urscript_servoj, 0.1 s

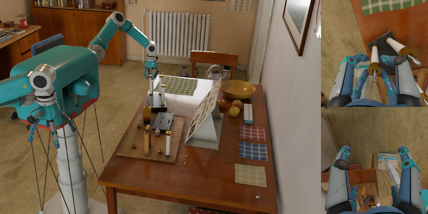R joints 87 101 -59 99 112 -111 -115, 360 -482 1209, -1 0 -100, -76 65 1, 126, tips 0 -73 123, 72 0 123, 0 72 123, -72 0 123. L joints 39 119 -87 93 -56 48 13, 199 702 924, 0 0 -100, 73 68 0, 38, tips 0 26 123, 26 0 123, 0 -25 123, -26 0 123. Torso joints 477. Base. Camera 1064 -1227 1847, -33 81 -48, 92 39 2
servoj([1.5135, 1.7574, -1.0339, 1.7365, 1.9552, -1.9295, -2.0155]) # right
rq_move(0) # right
set_thumb([0.000, -0.073, 0.123]) # right
set_index([0.072, 0.000, 0.123]) # right
set_middle([0.000, 0.072, 0.123]) # right
set_ring([-0.072, 0.000, 0.123]) # right
servoj([0.6806, 2.0804, -1.5244, 1.6224, -0.9836, 0.8429, 0.2352]) # left
rq_move(179) # left
set_thumb([0.000, 0.026, 0.123]) # left
set_index([0.026, 0.000, 0.123]) # left
set_middle([0.000, -0.025, 0.123]) # left
set_ring([-0.026, 0.000, 0.123]) # left
set_torso([0.477])
set_base([0.000, 0.000, 0.0000])

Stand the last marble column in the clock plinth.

servoj([1.5118, 1.7581, -1.0347, 1.7392, 1.9552, -1.9266, -2.0146]) # right
servoj([0.7848, 2.1442, -1.5367, 1.6361, -1.0049, 0.9456, 0.2424]) # left
rq_move(171) # left
set_thumb([0.000, 0.027, 0.123]) # left
set_index([0.027, 0.000, 0.123]) # left
set_middle([0.000, -0.028, 0.123]) # left
set_ring([-0.028, 0.000, 0.123]) # left
set_torso([0.478])
